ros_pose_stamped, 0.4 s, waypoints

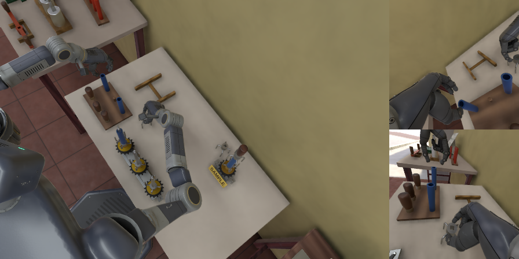R 505 107 806, -30 29 -91, 69 72 0, 18, tips 15 24 125, 16 71 125, 6 43 74, -10 40 66, -22 39 59. L 521 351 905, 0 0 -100, -97 26 0, 40, tips 15 -19 124, 24 -74 125, 6 -74 125, -10 -40 66, -22 -39 60. Base. Camera 148 -294 1946, 36 16 -92, 60 -79 10
right_pose: {position: {x: 0.5051, y: 0.1073, z: 0.8060}, orientation: {x: -0.365, y: -0.906, z: -0.082, w: 0.201}}
right_gripper: {position: 0.0176}
right_thumb: {thumb_x: 0.0153, thumb_y: 0.0244, thumb_z: 0.1246}
right_index: {index_x: 0.0155, index_y: 0.0708, index_z: 0.1253}
right_middle: {middle_x: 0.0060, middle_y: 0.0432, middle_z: 0.0737}
right_ring: {ring_x: -0.0100, ring_y: 0.0405, ring_z: 0.0659}
right_little: {little_x: -0.0216, little_y: 0.0391, little_z: 0.0594}
left_pose: {position: {x: 0.5209, y: 0.3509, z: 0.9054}, orientation: {x: 0.608, y: -0.794, z: 0.001, w: 0.002}}
left_gripper: {position: 0.0402}
left_thumb: {thumb_x: 0.0147, thumb_y: -0.0190, thumb_z: 0.1243}
left_index: {index_x: 0.0236, index_y: -0.0742, index_z: 0.1254}
left_middle: {middle_x: 0.0062, middle_y: -0.0742, middle_z: 0.1248}
left_ring: {ring_x: -0.0099, ring_y: -0.0401, ring_z: 0.0657}
left_little: {little_x: -0.0216, little_y: -0.0388, little_z: 0.0595}
base: {forward: 0.0000, left: 0.0000, turn_left: 0.000}

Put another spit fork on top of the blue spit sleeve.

right_pose: {position: {x: 0.5045, y: 0.1071, z: 0.8063}, orientation: {x: -0.367, y: -0.904, z: -0.081, w: 0.203}}
right_gripper: {position: 0.0095}
right_thumb: {thumb_x: 0.0153, thumb_y: 0.0307, thumb_z: 0.1247}
right_index: {index_x: 0.0151, index_y: 0.0669, index_z: 0.1254}
right_middle: {middle_x: 0.0059, middle_y: 0.0435, middle_z: 0.0735}
right_little: {little_x: -0.0214, little_y: 0.0391, little_z: 0.0592}
left_pose: {position: {x: 0.5209, y: 0.3509, z: 0.9054}, orientation: {x: 0.605, y: -0.796, z: 0.001, w: 0.002}}
left_gripper: {position: 0.0408}
left_thumb: {thumb_x: 0.0147, thumb_y: -0.0188, thumb_z: 0.1243}
left_index: {index_x: 0.0236, index_y: -0.0744, index_z: 0.1254}
left_middle: {middle_x: 0.0062, middle_y: -0.0743, middle_z: 0.1248}
left_ring: {ring_x: -0.0099, ring_y: -0.0401, ring_z: 0.0658}
left_little: {little_x: -0.0214, little_y: -0.0387, little_z: 0.0595}
base: {forward: 0.0000, left: -0.0002, turn_left: 0.001}
